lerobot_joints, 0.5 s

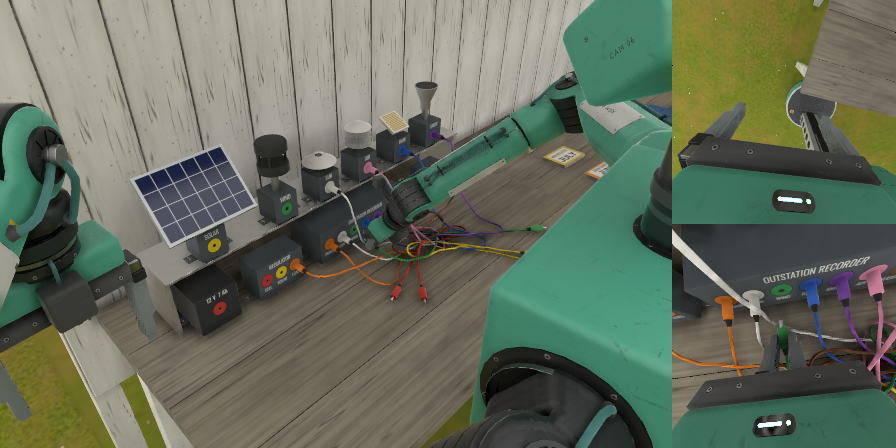R joints 88 50 -120 99 44 -46 79, 671 -323 51, 54 -4 -84, -7 -100 1, 13. L joints 119 75 -85 119 -66 114 -130, 413 389 453, 0 0 -100, 0 -100 0, 110. Torso joints 732. Base. Camera 18 453 814, 58 -58 -57, -73 -68 -5
{"right_j1.pos": 87.5, "right_j2.pos": 50.2, "right_j3.pos": -119.7, "right_j4.pos": 98.6, "right_j5.pos": 44.0, "right_j6.pos": -45.7, "right_j7.pos": 79.2, "right_grip.pos": 12, "left_j1.pos": 119.3, "left_j2.pos": 74.9, "left_j3.pos": -85.5, "left_j4.pos": 119.0, "left_j5.pos": -66.4, "left_j6.pos": 114.2, "left_j7.pos": -130.4, "left_grip.pos": 100, "t1.pos": 731.6, "forward.pos": 0.0, "left.pos": 0.0, "turn_left.pos": 0.0}

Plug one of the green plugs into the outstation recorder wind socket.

{"right_j1.pos": 87.1, "right_j2.pos": 49.6, "right_j3.pos": -119.3, "right_j4.pos": 97.0, "right_j5.pos": 44.6, "right_j6.pos": -45.2, "right_j7.pos": 78.5, "right_grip.pos": 0, "left_j1.pos": 119.2, "left_j2.pos": 75.0, "left_j3.pos": -85.6, "left_j4.pos": 119.1, "left_j5.pos": -66.5, "left_j6.pos": 114.0, "left_j7.pos": -130.5, "left_grip.pos": 100, "t1.pos": 733.2, "forward.pos": 0.1, "left.pos": 0.0, "turn_left.pos": 0.0}
